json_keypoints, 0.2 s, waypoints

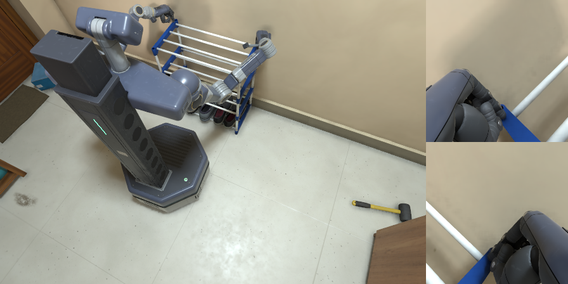R 687 -346 619, 40 22 -89, 86 25 45, 0, tips 21 44 81, 18 47 124, 6 43 75, -10 40 66, -23 38 60. L 736 201 618, 35 -29 -89, -79 42 -44, 0, tips 21 -44 81, 17 -48 124, 6 -44 74, -10 -40 66, -22 -39 60. Base. Camera -450 -564 1586, 43 21 -88, 35 -93 -5
{"right": {"points": [639.1, -372.0, 725.6, 678.5, -348.3, 614.3, 695.7, -343.3, 623.3], "thumb": [21.5, 44.1, 80.7], "index": [17.7, 47.2, 124.4], "middle": [6.0, 43.2, 74.6], "ring": [-10.0, 40.3, 66.1], "little": [-22.6, 38.4, 60.1]}, "left": {"points": [694.9, 235.4, 725.5, 728.5, 205.2, 613.9, 744.4, 196.8, 622.7], "thumb": [20.6, -44.0, 80.6], "index": [17.4, -47.6, 124.1], "middle": [6.3, -43.8, 74.4], "ring": [-9.8, -40.5, 66.3], "little": [-22.4, -39.0, 59.8]}, "base": [0.0, 0.0, 0.000]}

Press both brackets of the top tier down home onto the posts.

{"right": {"points": [638.7, -371.7, 722.1, 678.1, -348.1, 610.7, 695.3, -343.1, 619.7], "thumb": [22.2, 44.3, 81.0], "index": [17.6, 47.8, 124.9], "ring": [-10.1, 40.2, 66.0], "little": [-22.5, 38.3, 60.6]}, "left": {"points": [693.7, 235.9, 721.0, 727.2, 205.8, 609.3, 743.1, 197.4, 618.1], "thumb": [20.6, -44.2, 80.7], "index": [16.4, -50.6, 125.1], "middle": [6.6, -43.3, 74.0], "ring": [-9.7, -40.4, 66.6], "little": [-22.4, -38.1, 60.5]}}
